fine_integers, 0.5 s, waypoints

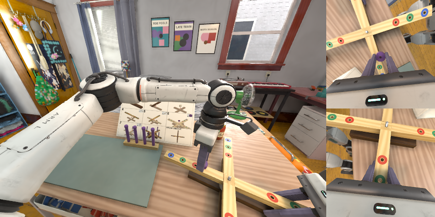R 467 -206 21, 3 57 -82, 100 -6 0, 35. L 453 20 132, -2 0 -100, -98 20 2, 34. Base. Camera 154 38 476, 82 37 -43, 41 -91 0
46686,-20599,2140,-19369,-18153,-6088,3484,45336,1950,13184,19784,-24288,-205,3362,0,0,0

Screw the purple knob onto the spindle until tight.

46693,-20608,2140,-19370,-18149,-6092,2318,47300,-5501,12299,21450,-22885,-40,2378,-2,1,-1
